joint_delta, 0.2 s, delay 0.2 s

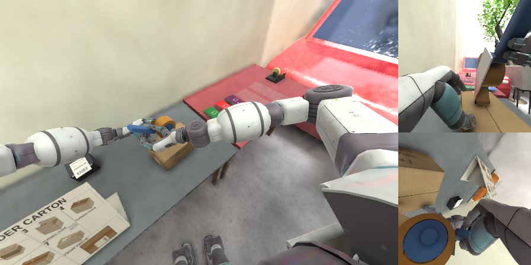R joints 79 44 -102 125 -12 -17 -31, 549 106 289, 83 56 -3, -52 75 -42, 17, tips 17 38 153, 29 72 153, 6 79 154. L joints 82 47 -113 81 19 42 85, 647 107 149, -21 -75 -63, -64 59 -49, 68, tips 25 -15 153, 30 -103 154, 6 -103 155. Torso joints 557. Base. Head -14 52. Camera 115 -18 771, 60 -15 -78, -25 -97 0

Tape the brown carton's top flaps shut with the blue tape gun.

R483431498512503424492485t517529490i499492497m500486494 L494500506500504498490506t490506500i500500500m500500500 B500500500 E499500
